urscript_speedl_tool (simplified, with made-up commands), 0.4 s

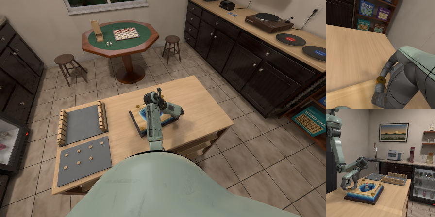R 83 734 493, 11 97 23, 96 -5 -26, 9, tips 22 36 129, 24 74 131, 8 54 75, -13 51 68. Base. Camera 796, 0 81 59, 100 0 0

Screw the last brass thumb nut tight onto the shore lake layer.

speedl(in_tool([0.001, -0.001, -0.003, 0.01, 0.01, -0.02]), a=5)
rq_move(239)
set_thumb([-0.004, -0.015, 0.005])
set_index([-0.003, 0.020, 0.010])
set_middle([0.000, 0.000, 0.000])
set_ring([0.000, 0.000, 0.000])
set_base([0.000, 0.000, 0.000])
